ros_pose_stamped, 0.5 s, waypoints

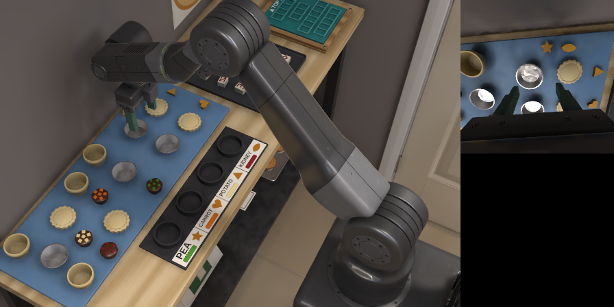R 674 -121 68, -1 0 -100, 0 -100 0, 67. Base. Camera 13 663 1226, 29 -54 -79, -88 -48 0
pose: {position: {x: 0.6738, y: -0.1206, z: 0.0684}, orientation: {x: -1.000, y: 0.001, z: 0.004, w: 0.000}}
gripper: {position: 0.0675}
base: {forward: 0.0000, left: 0.0000, turn_left: 0.000}

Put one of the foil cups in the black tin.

pose: {position: {x: 0.6872, y: -0.1111, z: 0.0554}, orientation: {x: -1.000, y: 0.000, z: 0.000, w: 0.001}}
base: {forward: -0.0007, left: 0.0002, turn_left: 0.000}
